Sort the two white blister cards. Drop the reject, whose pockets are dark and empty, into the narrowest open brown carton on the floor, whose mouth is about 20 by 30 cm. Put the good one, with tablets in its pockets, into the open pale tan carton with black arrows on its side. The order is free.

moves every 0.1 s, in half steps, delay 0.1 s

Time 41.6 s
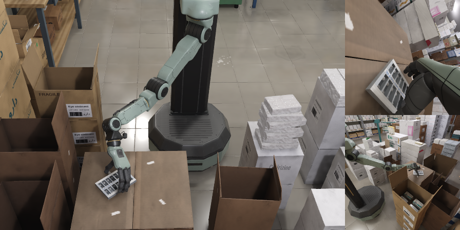C541 R444844529468588466567496426116t519481644i527630646m505631647r484632643e490789637

R500506500t500508504i500493504m500492503r500492503
Rt500510503i500490503m500490502r500490502
Rt500506502i500494502m500495501r500495500
Ri500496500m500496500r500495500
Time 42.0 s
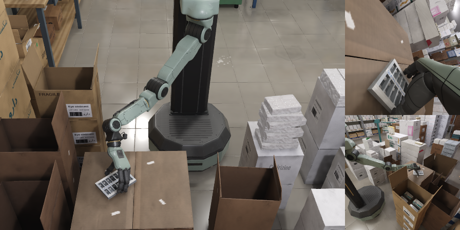C541 R444846529468588466567496426116t519488648i527623650m505623650r484624646e490789637

Rt500497499i501503499m500499500r500496500
Rt500502500i500502499
Rt501507502i500501500m500498501
Rt500510502m500498500
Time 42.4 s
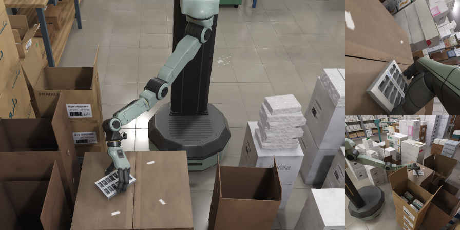C541 R444845529468588466567496426113t519488648i527618651m505620650r484618645e490789637

Ri501500500
Rt500509503i500494501m500495500r500496500
R500500500i500491501r500495500
Rt501508502i500491501m500496500
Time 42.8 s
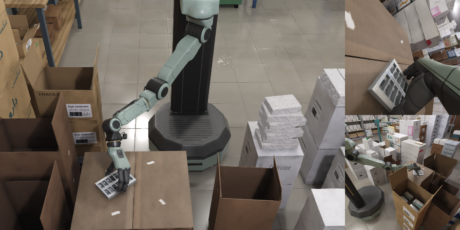C541 R444845529468588466567496426107t519493649i527620651m506617650r484616645e490789637

Rt501511503i500495500
R500498500i500496500
R500490500e501490501
R500482500e501478501
